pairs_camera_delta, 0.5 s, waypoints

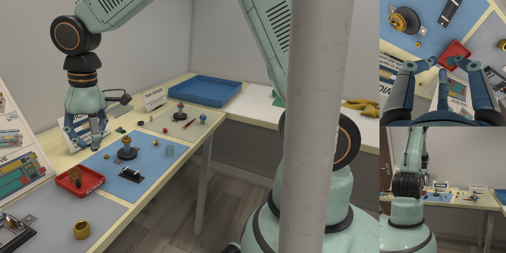R -245 39 586, -7 90 43, -38 38 -84, 23, tips 0 -20 147, 17 9 147, -16 10 147. Base. Camera 407, 6 -90 -44

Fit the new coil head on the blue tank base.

position x=+60 y=-93 z=+164 rotation rx=-0.2 ry=+0.0 rz=+0.0 grip=-1 thumb thumb_x=+0 thumb_y=+0 thumb_z=+0 index index_x=+0 index_y=+0 index_z=+0 middle middle_x=+0 middle_y=+0 middle_z=+0 | base forward=+0 left=+0 turn_left=+0.0
